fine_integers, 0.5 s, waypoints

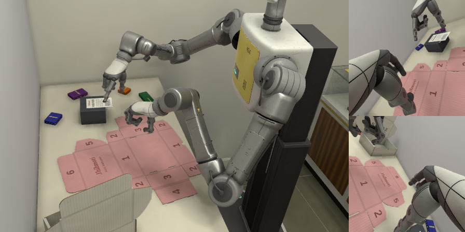R 603 -146 193, 11 13 -99, 63 76 17, 74, tips 9 -10 133, 17 112 134, 7 47 80, -11 44 71. L 523 74 194, 18 -11 -98, -85 49 -21, 28, tips 15 -20 122, 17 -82 124, 7 -47 80, -11 -44 72. Base. Camera 606 1166 1037, -16 -80 -58, -99 15 7
60304,-14610,19337,10466,28890,2405,7360,874,-1011,13301,1658,11227,13387,662,4711,8039,-1077,4388,7126,52278,7431,19373,-15171,26220,-2790,2836,1461,-1977,12232,1692,-8157,12354,695,-4708,8014,-1108,-4383,7160,0,0,0

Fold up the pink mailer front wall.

59848,-14916,19583,10454,28858,2459,7348,877,-993,13309,1656,11230,13385,623,4673,8051,-1094,4337,7176,51841,7137,19628,-15138,26174,-2812,2844,1467,-1971,12237,1692,-8172,12359,697,-4706,8003,-1108,-4406,7127,-7767,-8527,1951
